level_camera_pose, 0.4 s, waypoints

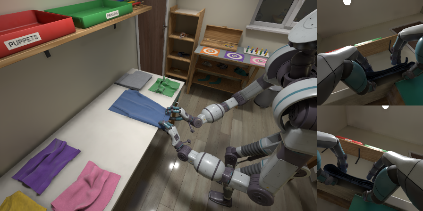R 103 836 802, -99 15 7, -14 -99 7, 37, tips 21 21 153, 30 78 155, 6 80 154. L 58 843 698, -70 14 70, 15 99 -5, 26, tips 22 -32 154, 30 -75 155, 6 -81 155. Base. Camera 1649, 3 68 73, 100 -4 0
R526709450401515507486401507037t500500500i500500500m500500500 L515711425430514570515599495026t500500500i500500500m500500500 B500500500

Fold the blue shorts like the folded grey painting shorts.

R526709450401515507486401507030t500501500i500492500m500492500 L515711425430514570515599495018t500501500i500511500m500508500
